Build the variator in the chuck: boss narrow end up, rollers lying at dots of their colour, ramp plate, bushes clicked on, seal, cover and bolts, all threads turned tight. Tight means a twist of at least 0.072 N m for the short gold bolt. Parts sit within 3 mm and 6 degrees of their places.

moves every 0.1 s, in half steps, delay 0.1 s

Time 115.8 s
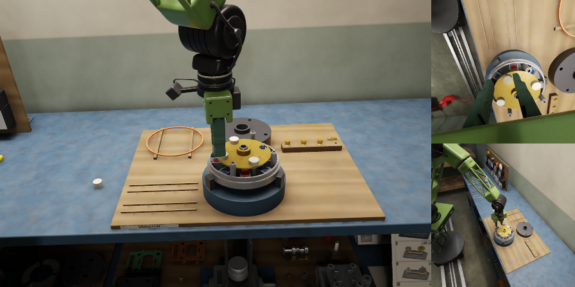C531 R493603415501600500489500599038e442461349

R395518526
R397518524
R397520524
R397524524
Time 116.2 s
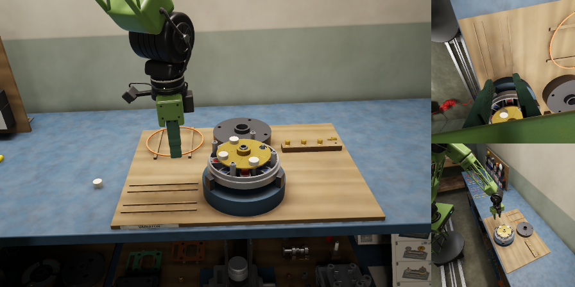C531 R471607421501600500490500599038e431459353

R398526525
R399528524
R399530524
R400534522
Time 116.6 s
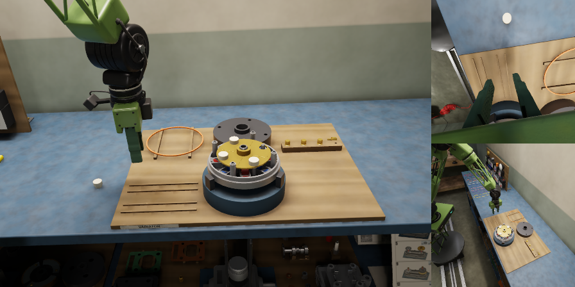C531 R449613426501600500489500599038e421459359

R402538523
R410544522
R426550518
R446548513
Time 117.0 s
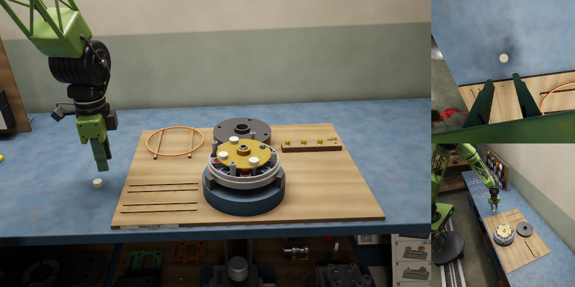C531 R429622431501600500489500599038e411462367

R471538506
R490526503
R499512502
hold
